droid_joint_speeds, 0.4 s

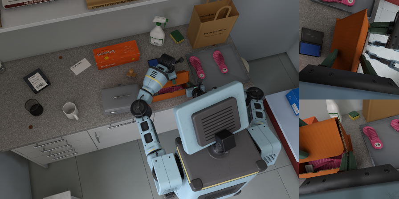R joints 77 31 -82 118 -165 88 82, 517 -93 123, 82 1 -57, 1 -100 0, 2. L joints 94 8 -71 59 -94 93 -39, 561 10 169, -4 -25 -97, -100 -1 4, 69. Torso joints 507. Base. Camera -140 418 1638, 37 -14 -92, -27 -96 4

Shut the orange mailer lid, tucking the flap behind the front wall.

[0.00, 0.00, 0.00, 0.00, 0.00, 0.00, 0.00, 1.00, 0.01, -0.01, -0.01, -0.01, 0.00, 0.01, 0.00, 0.38, 0.000, 0.000, 0.000, 0.000]
